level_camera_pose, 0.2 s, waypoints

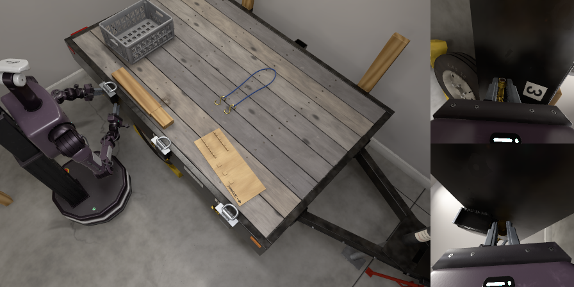R -594 1613 1159, 1 -22 98, 24 95 21, 18. L -707 1609 1278, 77 41 48, 31 -91 29, 18. Base. Camera 2246, 3 88 48, 100 -4 0
R351903540501478598524595521018 L323902569577541548531409529018 B500500500

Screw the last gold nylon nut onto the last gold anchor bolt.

R351903540503492600507599508000 L323903569584512553509401509000
